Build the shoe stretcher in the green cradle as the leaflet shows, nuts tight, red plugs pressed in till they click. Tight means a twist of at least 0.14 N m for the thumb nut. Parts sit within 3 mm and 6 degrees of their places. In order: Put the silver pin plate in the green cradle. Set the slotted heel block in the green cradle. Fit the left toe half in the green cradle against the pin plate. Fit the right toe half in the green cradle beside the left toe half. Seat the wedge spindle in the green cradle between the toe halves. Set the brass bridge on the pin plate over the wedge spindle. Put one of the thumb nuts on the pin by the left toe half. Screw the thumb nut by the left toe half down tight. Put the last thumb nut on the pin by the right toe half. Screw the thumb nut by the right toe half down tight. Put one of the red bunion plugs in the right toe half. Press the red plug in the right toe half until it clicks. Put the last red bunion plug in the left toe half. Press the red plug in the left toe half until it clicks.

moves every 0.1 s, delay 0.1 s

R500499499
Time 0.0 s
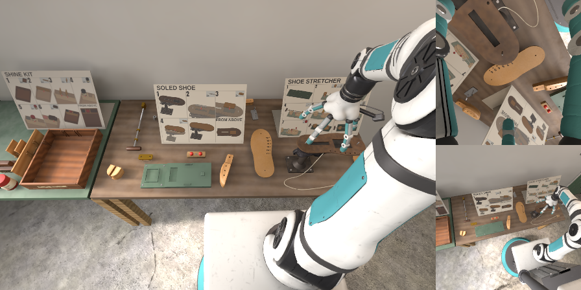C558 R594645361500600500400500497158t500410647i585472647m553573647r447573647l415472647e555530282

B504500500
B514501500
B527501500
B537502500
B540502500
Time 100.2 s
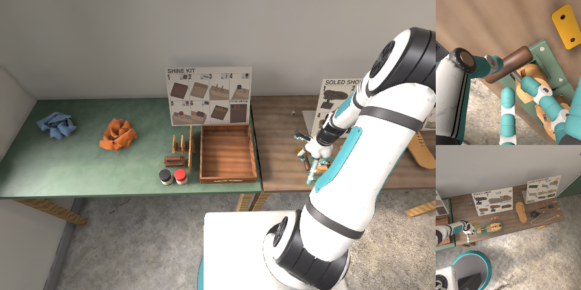C558 R600702361500600500600500503031t500477646i612463629m514519646r485519647l387463629e575551316

R500517498
R500512499501500500500
R500506499
hold
hold
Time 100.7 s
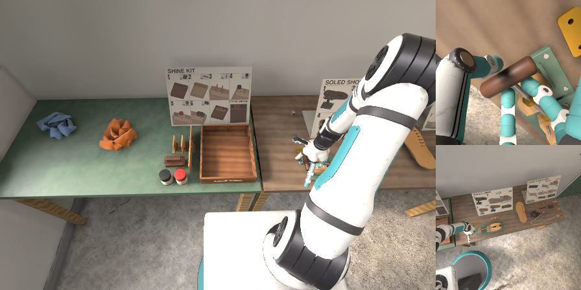C558 R599709360500600500600500503031t500477646i612463629m514519646r485519647l387463629e577556320

Rt500501500m499499500r502498499
Rt500505500m497497500r504495499
hold
Rt500505500m497496500r503496500
Rt500501500m497496500r500501500
Rt500503499m499498499r501498499
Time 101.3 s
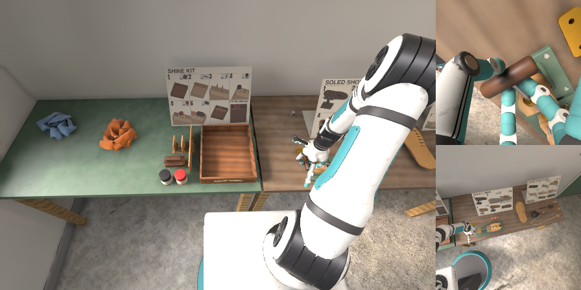C558 R599709360500600501600500503024t500481647i612463629m512517647r488516647l387463629e577556320

Rt500506497i496501503m497496497r503495497l503501503
Rt500510494i494502505m496493495r505492495l506502505
Ri494502505
Rt500510495i494502505m495493496r505492496l506502505
Ri494502505l506502505
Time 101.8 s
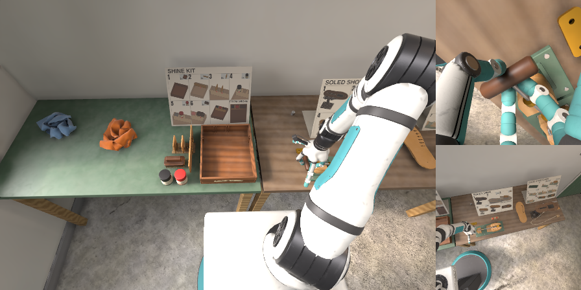C558 R599710360500600500600500503021t500482646i608465633m511515646r489515646l392465634e577556320

Ri494502504l506502505
Ri494502504l506502504
Ri494502504l506502504
R499497499i494502504l505502503
R499496499i493502504l506502504
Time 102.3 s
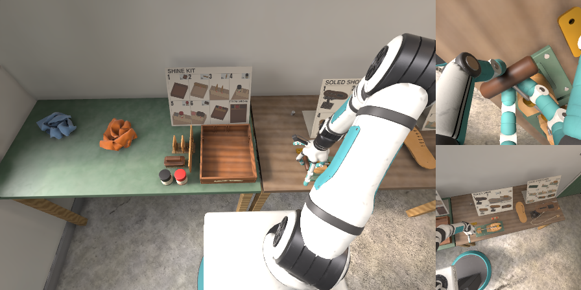C558 R599710360500600500600500503021t500482646i599468639m511515646r489515646l401467640e577556320

R497497499i493502504r504492496
R496498499
R495499499i496502502
R495499499
R496499499
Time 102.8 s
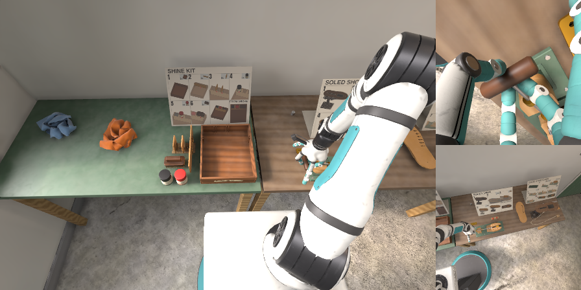C558 R598709360500600500600500503021t500482646i591470644m511516646r489515646l406469644e576555320

R497499499
R498501499
R499502499
R500503499
R500503499
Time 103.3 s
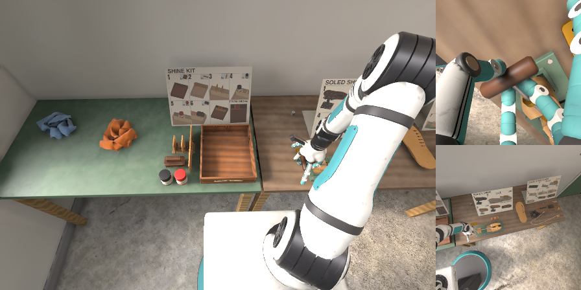C558 R596710360500600500600500503021t500482646i589471645m511516646r489515646l406469644e576555320

R500504499
R500504499
R500504499
R500503500
R500503500
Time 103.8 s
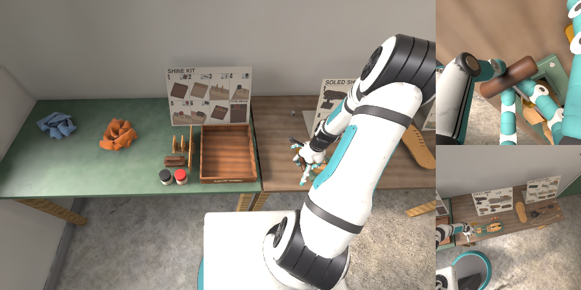C558 R596712360500600500600500503021t500482646i589471645m511515646r489515646l406469644e576557322

R500504499
R500504499
R500504499
R500504499
R500504499
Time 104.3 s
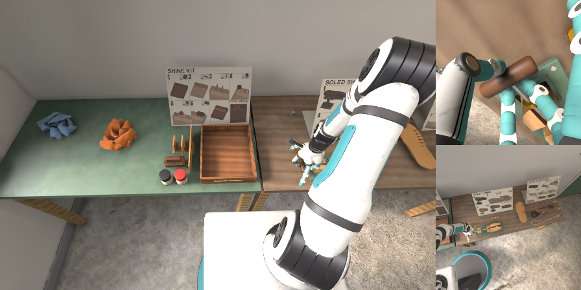C558 R596715360500600501600500503021t500482647i589471645m511515646r489515646l406469644e577559323

R500503499
R500503499
R500504499
R500504499
R500504499
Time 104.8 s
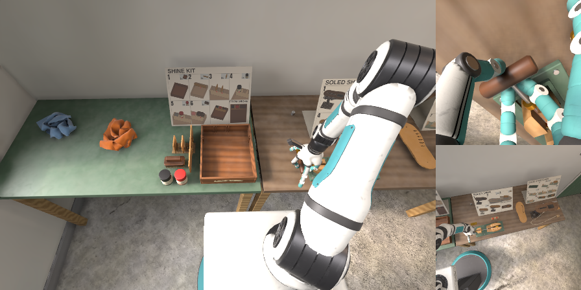C558 R596717360500600500600500503020t500481647i589471645m511515646r489514646l406469644e578561325

R500504499t500511494m497494497r503493497l499500499
R500504499
R500503500
Rl502501501
hold
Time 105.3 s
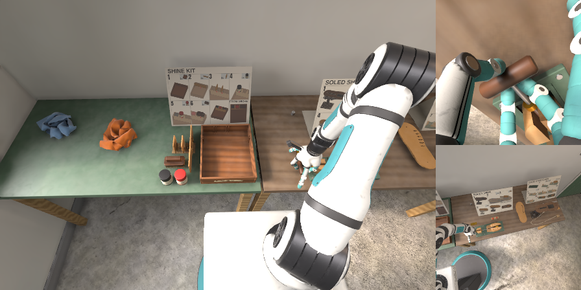C558 R597720360500600500600500503020t500481647i589471645m511514646r489514646l406469643e579563326

hold
Rt500506497m498497498r501497498l501500500
Rt500499500m500499500r500499500l498499499
Rm500501500r500501500l498499499
Rm501501500r500501500
Rt500500499m501501500r499501500
R500499499t500499500m501501500r499501500
Rt500498500m501502500r498502500
Rt500498500
Ri502499499m500501500r499501500l499500499
Ri512496493r500501500l490497494
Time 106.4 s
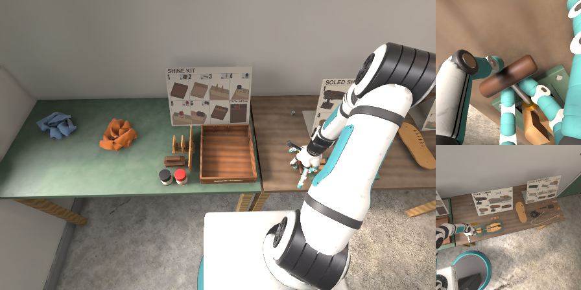C558 R596720360500600501600500503027t500478647i589471645m512517646r487517646l406469643e579563326

R500494499i513496492m501500500l487496492
R500485499i513496492r500501500l488496491
R500476500500496500500i511496492m501501500l491497492
R501470502499488500500i509497494l492498493
R502471507499479500500t500497499i508497494m502503500r498503500l492497493
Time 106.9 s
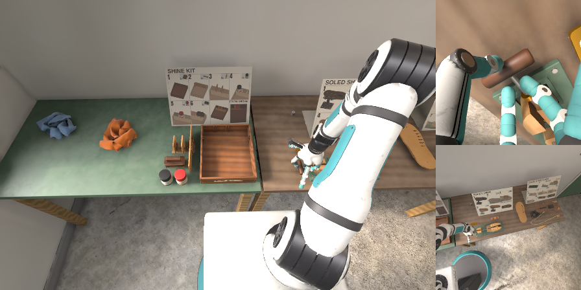C558 R597716360500600501600500504029t500477647i602467637m513517646r487518646l395466636e577559323

R504478512500472500500t500494499i505498495m504506500r496506500
R506486517500468500500t500494500
R507491520500467500500l499500499
R508495522500467500500i504499496
R508498522500467500500i504499496
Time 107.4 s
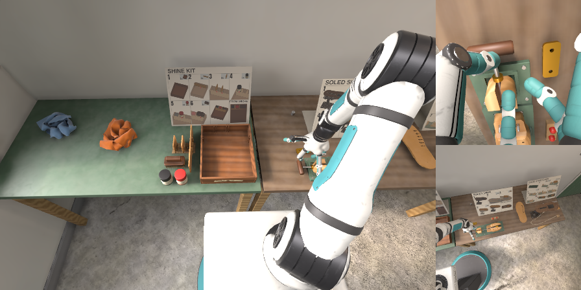C558 R599704368500600500584500554041t500471647i609464633m517523646r483523646l387463629e575555320

R508500522500466500500i504499496
R508502522500466500500i504499496
R507506520500467500500i504499496
R507510518500467500500i504499496
R506515515501469500500
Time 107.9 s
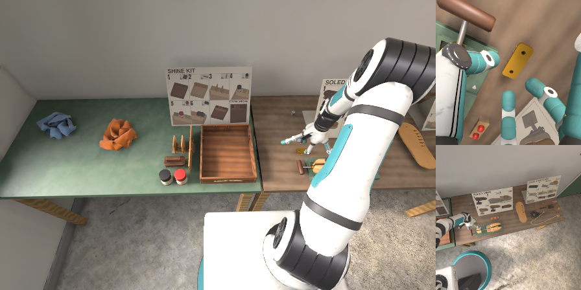C558 R603705379500600500542500591043t500471647i609465632m517524646r483524646l388464630e576561325

R504520510501474500500
R502521505500482500500
R500516501500491500500
R499509499
R500503499
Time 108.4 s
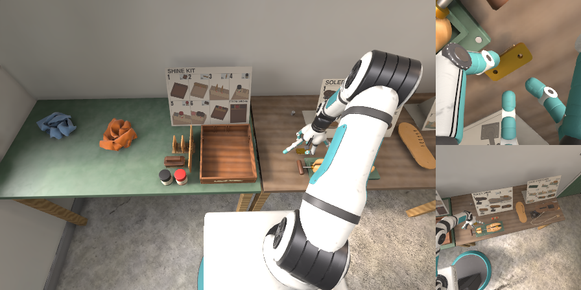C558 R605715385500600499497501600043t500471647i610465632m517524646r483524646l388464630e579570331

hold
hold
hold
R500507499
R500514500
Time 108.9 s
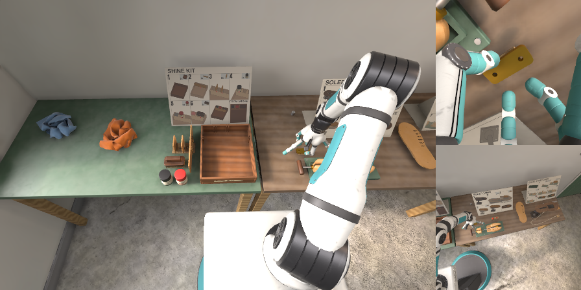C558 R605717385500600500497500600043t500471647i610465632m517524646r483524646l388464630e579571331

R499515500
R499511499
R500505499
R500501499
hold
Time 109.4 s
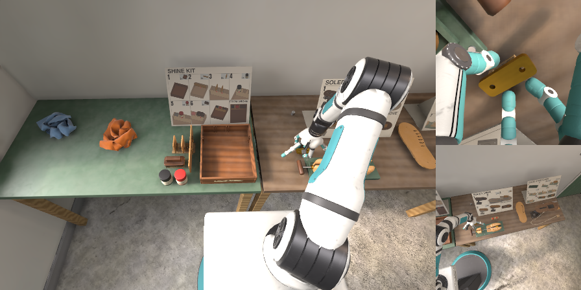C558 R605723385500600500497500600043t500471647i610465632m517524646r483524646l388464630e580575334

Rt500502500i503499497r501499500
Rt500506500m498497501r502496500
hold
Rt500506500m497497500r503496500
Rt500506500m497495500r503496500
Rt500506500m497495500r503496500
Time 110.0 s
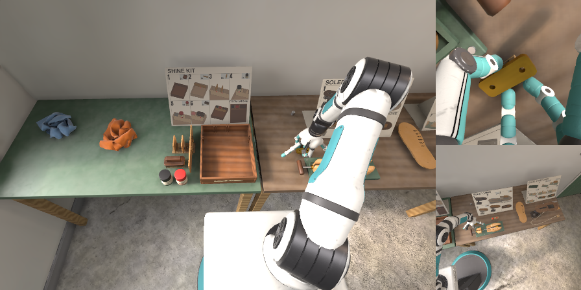C558 R605723385500600500497500600033t500477647i610465632m515521647r485520647l388464630e580576334

Rt500500499m497496500r500499500
Rt500504498m499498499r501498499
Rt500507496i502499498m497496497r503496497l503501502
Rt500511495i498500501m496494496r505493496l506502505
R500498499i495501504l506502505
R500490499i494502505l506502505
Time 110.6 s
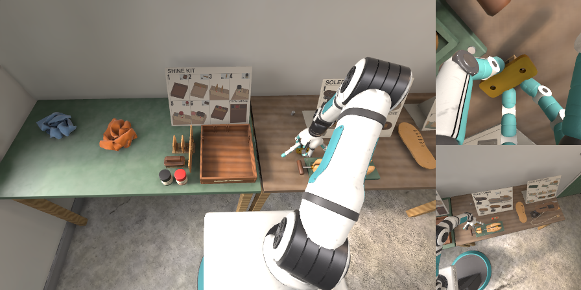C558 R605723385500600500497500600028t500479647i607465634m513519647r487519646l391465633e580576334

R500481499i496502503r503493497l506502505
R500480499i497501502m497493497l506502504
R500485499l506502504
R500491500l506502504
Rl507502504
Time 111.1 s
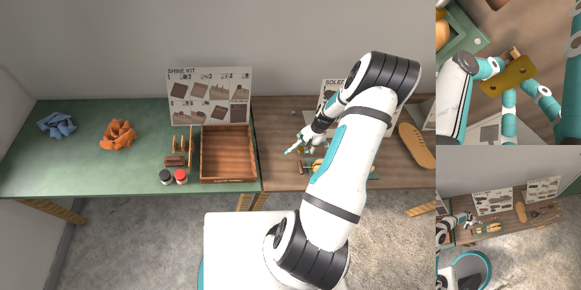C558 R605715385500600500497500600028t500479647i597468642m513519647r487519646l400468639e579571331

hold
Ri503499498l507502504
R501498498501499500500m498493497r502492497l506502503
R507492494501495500500
R514485489500490500500
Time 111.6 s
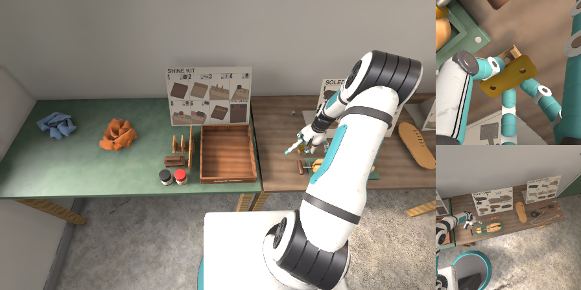C558 R605715385500600500496500600028t500479647i598468641m513519647r487519646l409470644e579570331

R521481486500479500500
R524481484500469500500
R527482483500465500500
R527484481500464499500
R528487481500463499500
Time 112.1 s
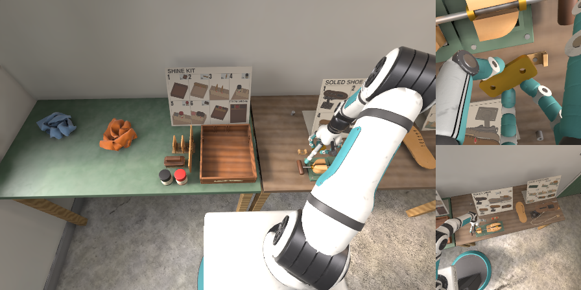C558 R618706377499600501450499586028t500479647i599468641m513519647r487518646l410471645e583564324

R528490481499463500500
R529492481500463500500
R529495480500463499500
R528500480500464499500
R526505482500466500500
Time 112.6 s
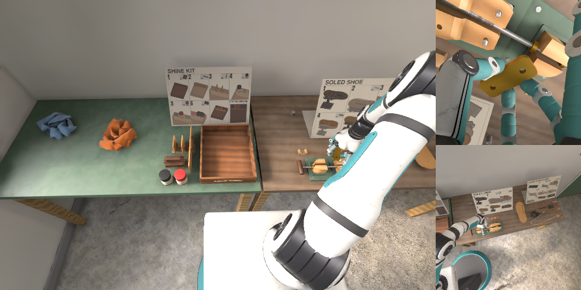C558 R633702367500600500406500535028t500479647i599468641m513519647r487518646l410471645e590562317

R521511486500474500500
R514516491500482499500
R506517494500490499500
R502513497
R500506499
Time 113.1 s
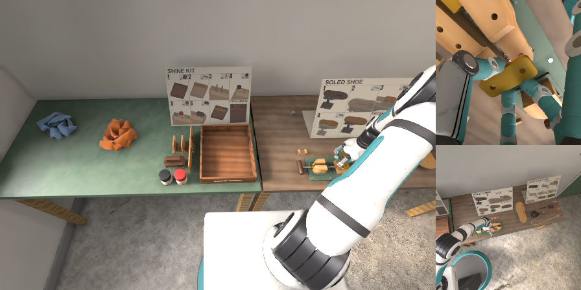C558 R641709362500600500400500499028t500479647i599468641m513519647r487518646l410471645e597567316

Rm499492497
hold
hold
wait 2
R498498499
hold
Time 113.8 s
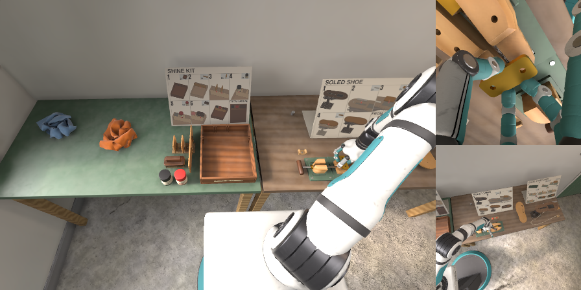C558 R641711362500600500400500499028t500479647i599468641m513518647r487518646l410471645e597568316

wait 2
R499500498
R499501498
R499502498501500500500
R500502499r501492497
R499503498
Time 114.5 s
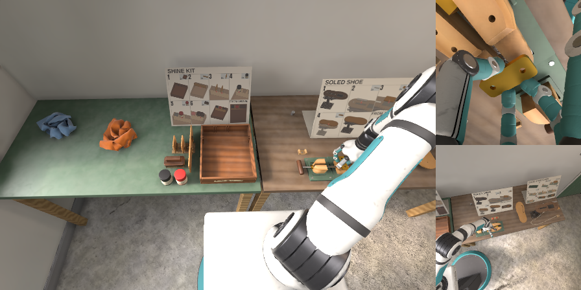C558 R641712362500600501400500499028t500479647i599468641m513518647r487518646l410471645e597568316

R499503499
R499503499
R500503500
R500503499
R499503499
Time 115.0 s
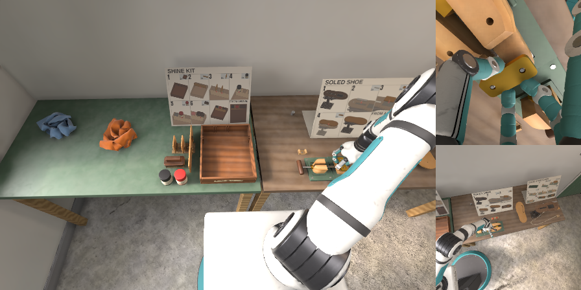C558 R641714362500600501400500499028t500479647i599468641m513518646r487518646l410471645e598570317

R499503499
hold
hold
R499499499
hold
hold
